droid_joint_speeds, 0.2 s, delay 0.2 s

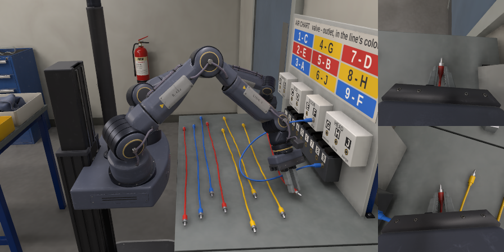R joints -32 63 -38 81 -24 41 93, 599 -211 34, 22 -45 -87, -90 -44 0, 14. L joints 24 65 30 50 -81 74 104, 652 440 35, 6 50 -86, 100 -6 4, 14. Torso joints 529. Base. Camera 255 -1045 639, 1 92 -40, 100 -2 -3

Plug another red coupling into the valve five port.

[-0.41, -0.37, -0.18, 0.68, -0.11, -0.14, 0.18, 1.00, 0.34, -0.63, 0.13, 1.10, -0.01, -0.12, 0.31, 1.00, -0.001, 0.000, 0.000, 0.00]
